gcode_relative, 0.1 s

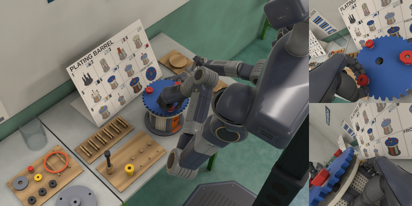R 456 -34 85, -39 91 -14, 92 39 0, 86, tips 15 -8 124, 21 93 126, 4 94 126, -13 93 122, -28 91 108. L 378 59 181, 0 0 -100, -90 -44 0, 30, tips 15 -22 124, 24 -66 125, 6 -67 125, -10 -40 66, -21 -39 59. Base. Camera -102 819 1331, 37 -50 -78, -79 -61 2

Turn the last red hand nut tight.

T1 G91 G1 X0.0 Y0.0 Z0.0 A0.0 B0.0 C0.0 S71.8
T2 G91 G1 X0.6 Y0.1 Z-0.6 A0.2 B0.1 C-6.9 S22.4
T2 M100 (thumb) 0.8 -8.1 -1.0
T2 M100 (index) -0.9 1.8 -0.9
T2 M100 (middle) 0.0 1.5 -0.8
T2 M100 (ring) 0.0 0.1 -1.2
